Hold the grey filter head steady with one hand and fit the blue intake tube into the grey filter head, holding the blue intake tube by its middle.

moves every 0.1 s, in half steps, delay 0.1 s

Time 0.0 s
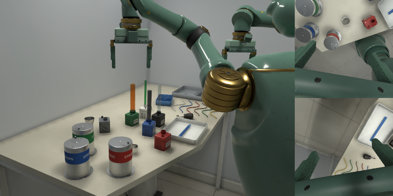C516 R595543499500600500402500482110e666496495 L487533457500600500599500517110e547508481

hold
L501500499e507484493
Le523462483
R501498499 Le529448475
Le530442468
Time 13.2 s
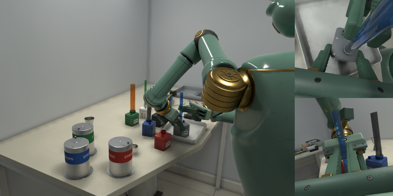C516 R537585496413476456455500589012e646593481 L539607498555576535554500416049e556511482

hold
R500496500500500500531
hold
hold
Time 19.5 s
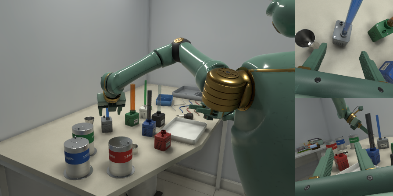C516 R553586504413477456454501589043e658594484 L460592498483577561596499528068e533519482

hold
hold
hold
hold
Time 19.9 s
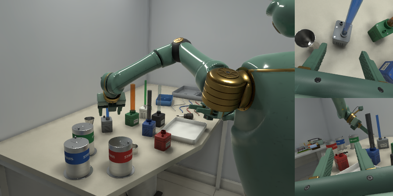C516 R553586504413477456454501589043e658594484 L460592498483577561596499527068e533519482

done
